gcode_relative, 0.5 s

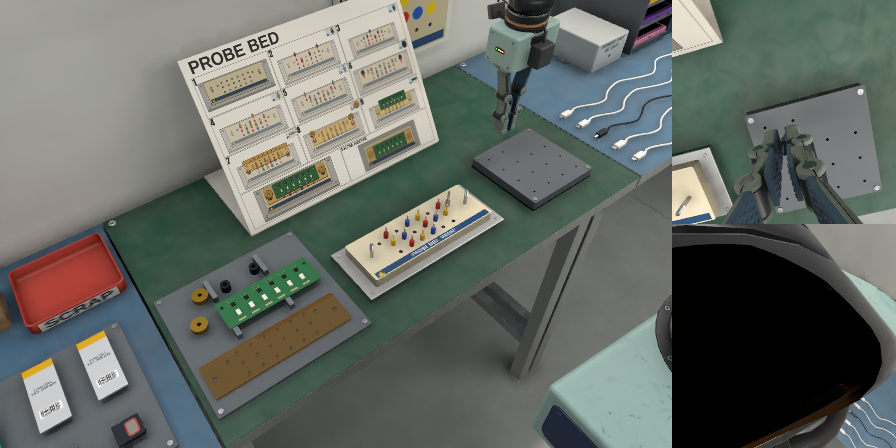R 543 -232 95, 0 0 -100, 6 -100 0, 6. Base. Camera -8 411 690, 61 -32 -72, -51 -86 -5

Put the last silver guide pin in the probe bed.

G91 G1 X-22.4 Y103.5 Z10.1 A0.1 B0.2 C20.2 S0.0
